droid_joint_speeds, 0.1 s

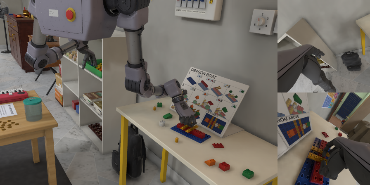R joints 11 -3 61 -38 -87 125, 418 -356 34, 8 -4 -100, -42 -91 0, 4, tips 15 32 108, 22 58 110, 5 44 63, -12 42 56, -28 39 51. L joints 1 25 109 21 -71 8, 487 386 219, 0 0 -100, -100 0 0, 96, tips 15 12 123, 26 -105 124, 5 -106 125, -16 -106 122, -40 -102 103. Torso joints 547. Base. Camera -751 -734 647, 81 48 -34, 52 -85 5

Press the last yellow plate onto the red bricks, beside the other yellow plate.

[0.03, 0.06, 0.08, 0.04, -0.18, -0.16, 0.91, 0.000, 0.000, 0.000, 0.000, 0.020, 0.000, 0.000, 0.000, 0.030, 0.000, -0.005, 0.025, 0.001, -0.005, 0.025, 0.01, -0.01, 0.00, -0.01, 0.00, 0.00, 0.00, 0.000, 0.000, 0.000, 0.000, 0.000, 0.000, 0.000, 0.000, 0.000, 0.000, 0.000, 0.000, 0.000, 0.000, 0.000, 0.000, 0.000, 0.000, 0.00]
